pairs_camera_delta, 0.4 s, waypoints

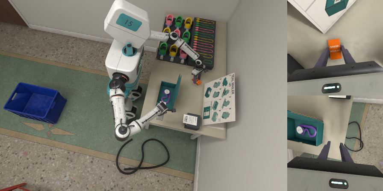R 137 150 1296, 7 27 96, -23 94 -25, 40. L 519 -147 1577, 16 59 79, -76 59 -29, 51. Base. Camera 2159, 2 -42 -91

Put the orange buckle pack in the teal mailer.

L: position x=-1 y=-3 z=-7 rotation rx=+0.0 ry=+0.1 rz=+0.0 grip=-6
